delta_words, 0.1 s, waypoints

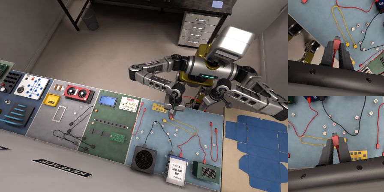R 131 824 171, -6 90 -43, -99 0 14, 14. L 343 828 217, -13 95 -29, -89 -25 -39, 14. Base. Camera 1935, -5 94 34, 100 5 0

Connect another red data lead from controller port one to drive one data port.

R right 25 up 22 near 17 cw 3 close 14 L right 41 up 26 near 72 tipnear 7 cw 20 tipright 7 close 14 B500500500
